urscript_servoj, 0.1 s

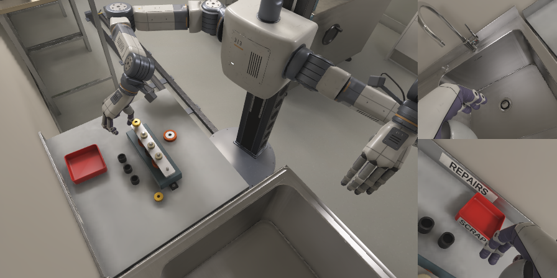R joints 91 42 -84 109 -124 88 -102, 583 -160 937, 0 0 -100, 98 -22 0, 37, tips 12 22 124, 24 74 126, 6 74 125, -10 40 66, -22 39 59. L joints -51 77 103 118 97 -103 16, 324 480 1110, 0 0 -100, -100 0 0, 96, tips 15 12 123, 21 -106 124, 4 -106 125, -13 -107 122, -28 -104 102. Torso joints 595. Base. Camera 833 412 1673, -46 -36 -81, -67 74 5
servoj([1.5856, 0.7309, -1.4741, 1.9014, -2.1565, 1.5436, -1.7718]) # right
rq_move(155) # right
set_thumb([0.012, 0.022, 0.124]) # right
set_index([0.024, 0.074, 0.126]) # right
set_middle([0.006, 0.074, 0.125]) # right
set_ring([-0.010, 0.040, 0.066]) # right
set_little([-0.022, 0.039, 0.059]) # right
servoj([-0.8891, 1.3385, 1.7963, 2.0642, 1.6888, -1.8032, 0.2731]) # left
rq_move(0) # left
set_thumb([0.015, 0.012, 0.123]) # left
set_index([0.021, -0.106, 0.124]) # left
set_middle([0.004, -0.106, 0.125]) # left
set_ring([-0.013, -0.107, 0.122]) # left
set_little([-0.028, -0.104, 0.102]) # left
set_torso([0.595])
set_base([0.000, 0.000, 0.0000])

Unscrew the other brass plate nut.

servoj([1.5877, 0.6715, -1.4773, 1.9057, -2.1643, 1.5768, -1.7178]) # right
set_thumb([0.015, 0.022, 0.124]) # right
set_ring([-0.010, 0.040, 0.065]) # right
set_little([-0.021, 0.039, 0.059]) # right
servoj([-0.8877, 1.3378, 1.7986, 2.0659, 1.6904, -1.8055, 0.2743]) # left
set_base([0.000, 0.000, 0.0005])
